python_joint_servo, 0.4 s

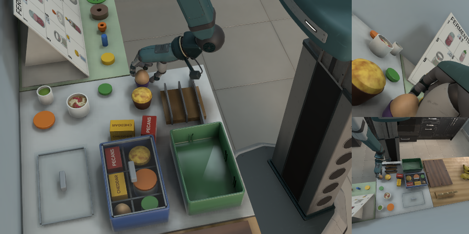R joints 29 81 121 -80 -2, 442 -192 33, 32 -19 -93, 83 -43 37, 24, tips 15 19 124, 16 72 125, 6 44 73. Torso joints 889. Camera 725 746 1076, -24 -57 -78, -93 38 0
arm.servo_j([0.500, 1.414, 2.104, -1.401, -0.026])
arm.gripper.move(0.024)
arm.move_thumb(0.015, 0.019, 0.124)
arm.move_index(0.016, 0.072, 0.125)
arm.move_middle(0.006, 0.044, 0.073)
torso.move(0.889)

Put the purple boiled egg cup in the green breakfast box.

arm.servo_j([0.499, 1.395, 2.121, -1.399, -0.026])
arm.gripper.move(0.008)
arm.move_thumb(0.016, 0.030, 0.122)
arm.move_index(0.016, 0.061, 0.123)
arm.move_middle(0.006, 0.044, 0.069)
